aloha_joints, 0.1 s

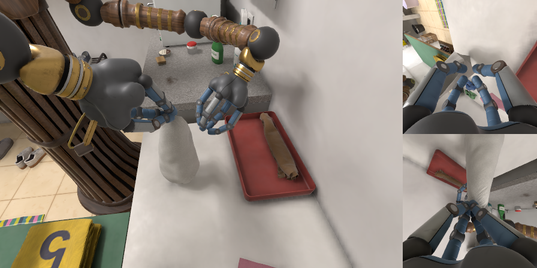R joints 65 80 -66 124 97 -73 -57, 636 -169 1142, 34 58 -74, -50 78 39, 1, tips 0 -9 181, 11 -1 184, -2 12 184, -9 0 183. L joints 23 79 -77 74 116 -92 -55, 687 -44 993, -43 -49 -76, 16 79 -60, 24, tips 0 22 178, 22 0 177, 0 -21 177, -21 0 177. Torso joints 252. Base. Camera 834 -444 1419, -26 62 -74, 94 33 -5
[0.403, 1.377, -1.339, 1.297, 2.018, -1.606, -0.956, 0.12, 0.000, 0.022, 0.178, 0.022, 0.000, 0.177, 0.000, -0.021, 0.177, -0.021, 0.000, 0.177, 1.128, 1.402, -1.144, 2.159, 1.687, -1.278, -0.989, 0.01, 0.000, -0.009, 0.181, 0.011, -0.001, 0.184, -0.002, 0.012, 0.184, -0.009, 0.000, 0.183, 0.252, 0.000, 0.000, 0.000]

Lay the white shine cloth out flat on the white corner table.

[0.394, 1.348, -1.328, 1.266, 2.029, -1.617, -1.013, 0.15, 0.000, 0.024, 0.178, 0.025, 0.000, 0.178, 0.000, -0.025, 0.179, -0.025, 0.000, 0.179, 1.128, 1.402, -1.144, 2.159, 1.687, -1.278, -0.989, 0.00, 0.000, 0.017, 0.164, -0.032, 0.000, 0.157, 0.000, -0.028, 0.158, 0.031, 0.000, 0.158, 0.252, 0.000, 0.000, 0.000]
